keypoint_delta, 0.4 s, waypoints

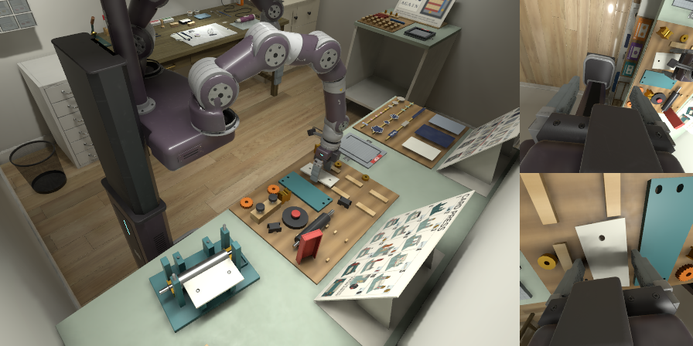R 271 807 864, -6 100 -7, -64 -9 -77, 87. L 51 523 1061, 0 100 0, 70 0 -72, 94. Base. Camera 1679, 3 69 72, 100 -5 0

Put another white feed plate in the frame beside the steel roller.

R498509500501499500501500500 L499500500500499500500499499 B500500500
